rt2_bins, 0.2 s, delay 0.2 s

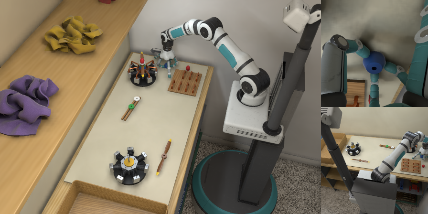R 614 -368 13, 0 -1 -100, -75 -66 0, 39, tips 0 -27 133, 109 -35 133, 16 22 133, -16 23 133, -109 -36 132. Base. Camera 178 1287 1487, 19 -65 -74, -96 -28 0

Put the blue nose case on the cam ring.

0 128 128 139 128 128 128 215 128 128 128 128 128 128 128 128 128 128 128 128 128 128 128 128 128 128
